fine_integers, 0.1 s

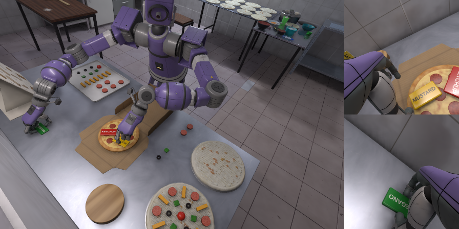R 664 -334 -4, 0 1 -100, 97 -23 0, 23, tips 16 19 106, 17 70 107, 6 44 74, -10 40 65. L 564 83 90, -2 -11 -99, -99 13 1, 43, tips 15 -7 119, 15 -88 121, 6 -43 70, -10 -41 61. Base. Camera 959 380 759, -67 -18 -72, -38 92 12
66360,-33414,-429,-24606,-19438,-23,2251,1633,1945,10645,1695,7020,10715,626,4373,7374,-979,4033,6538,56431,8268,8959,20097,-22976,1041,4324,1522,-698,11866,1480,-8756,12102,628,-4286,6973,-1018,-4131,6116,0,0,0

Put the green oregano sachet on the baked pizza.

66349,-33393,-656,-24609,-19441,22,582,1631,2258,10574,1695,6520,10615,626,4371,7089,-979,4032,6253,56966,12592,6908,18534,-22555,2414,6352,1522,902,12366,1479,-10056,12502,629,-4335,7347,-1018,-4049,6499,-1,-8,0
